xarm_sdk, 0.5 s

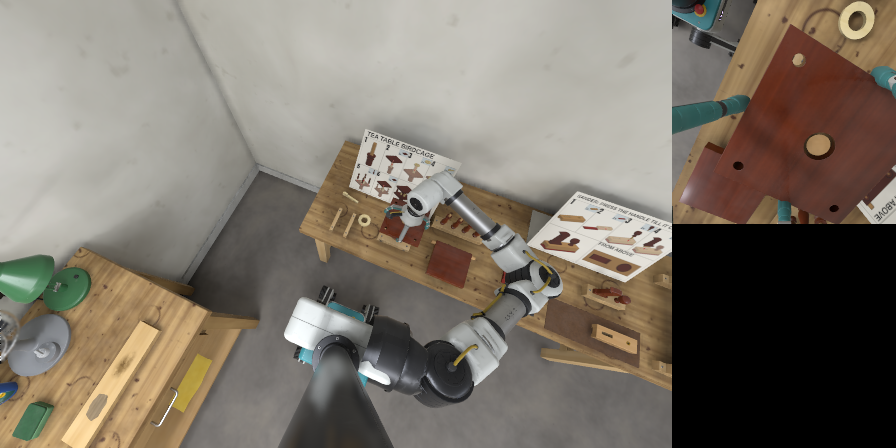R 458 -87 991, 0 1 -100, 100 -4 0, 145, tips 0 -43 199, 84 49 198, -84 49 198. Base. Camera 30 14 1983, 33 14 -93, 38 -93 0
arm.set_servo_cartesian([457.5, -87.0, 990.5, 179.7, -0.4, 87.8])
arm.set_gripper_position(706)
arm.move_thumb(0.0, -43.1, 198.6)
arm.move_index(83.9, 48.9, 198.4)
arm.move_middle(-83.8, 49.1, 198.3)
base.move(0.0, 0.0, 0.0)

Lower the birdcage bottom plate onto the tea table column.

arm.set_servo_cartesian([457.1, -87.2, 931.2, 179.5, -0.4, 87.8])
arm.set_gripper_position(634)
arm.move_thumb(0.0, -22.4, 195.1)
arm.move_index(43.0, 34.1, 206.5)
arm.move_middle(-41.0, 32.2, 206.3)
base.move(0.0, 0.1, 0.0)
